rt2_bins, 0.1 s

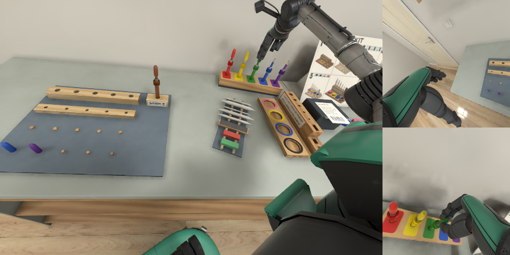R 542 -673 956, 4 2 -100, 58 -81 1, 4, tips 14 36 124, 24 54 125, 6 56 125, -10 43 56, -22 42 51. L 483 289 1289, 0 0 -100, -95 -30 0, 96, tips 15 12 123, 21 -106 124, 4 -106 125, -13 -107 122, -28 -104 102. Base. Head -32 39. Camera 162 -44 1214, 51 -42 -76, -52 -84 12

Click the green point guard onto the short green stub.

0 128 128 128 128 128 128 255 128 128 128 128 128 128 128 128 128 128 128 128 128 128 128 128 128 128 128 128 128 0 128 128 128 128 128 128 128 128 128 128 128 128 128 128 128 128 128 128 128 128
